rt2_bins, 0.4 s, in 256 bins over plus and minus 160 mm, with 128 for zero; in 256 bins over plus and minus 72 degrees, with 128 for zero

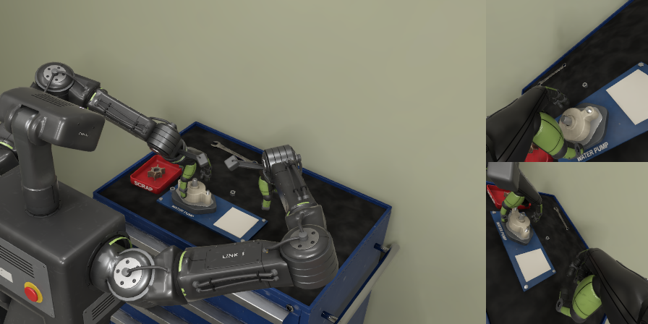R 489 -229 1099, -1 0 -100, 86 51 -1, 11, tips 18 29 107, 18 65 108, 6 43 74, -10 40 66, -21 39 60. L 512 -1 1025, 0 0 -100, -100 0 0, 74, tips 15 -2 124, 23 -91 125, 7 -91 125, -10 -40 59, -22 -40 54. Base. Camera -595 -804 2111, 69 41 -59, 55 -84 6

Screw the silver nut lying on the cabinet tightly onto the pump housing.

0 164 173 111 128 128 140 227 128 128 128 128 128 128 128 128 128 128 128 128 128 128 128 125 160 164 128 128 118 63 128 128 128 128 128 128 128 128 128 128 128 129 129 129 131 128 128 128
